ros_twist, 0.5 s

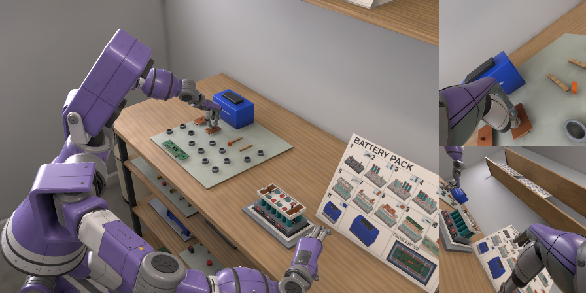R 657 -246 151, 56 48 -68, 21 71 68, 96, tips 15 -12 123, 21 106 124, 4 106 125, -13 107 122. L 437 600 35, 0 0 -100, -85 -53 0, 0, tips 15 -35 125, 16 -52 126, 6 -43 71, -10 -40 64. Base. Camera 367 -1087 1105, 4 82 -57, 100 -8 -3

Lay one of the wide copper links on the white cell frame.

right_twist: {linear: {x: 0.000, y: 0.000, z: 0.000}, angular: {x: 0.00, y: 0.00, z: 0.00}}
right_gripper: {position: 0.096}
right_thumb: {thumb_x: 0.000, thumb_y: 0.000, thumb_z: 0.000}
right_index: {index_x: 0.000, index_y: 0.000, index_z: 0.000}
right_middle: {middle_x: 0.000, middle_y: 0.000, middle_z: 0.000}
right_ring: {ring_x: 0.000, ring_y: 0.000, ring_z: 0.000}
left_twist: {linear: {x: 0.000, y: 0.000, z: 0.022}, angular: {x: 0.00, y: 0.00, z: 0.00}}
left_gripper: {position: 0.000}
left_thumb: {thumb_x: 0.000, thumb_y: 0.000, thumb_z: 0.000}
left_index: {index_x: 0.000, index_y: 0.000, index_z: 0.000}
left_middle: {middle_x: 0.000, middle_y: 0.000, middle_z: 0.000}
left_ring: {ring_x: 0.000, ring_y: 0.000, ring_z: 0.000}
cmd_vel: {linear: {x: 0.000, y: 0.000}, angular: {z: 0.000}}
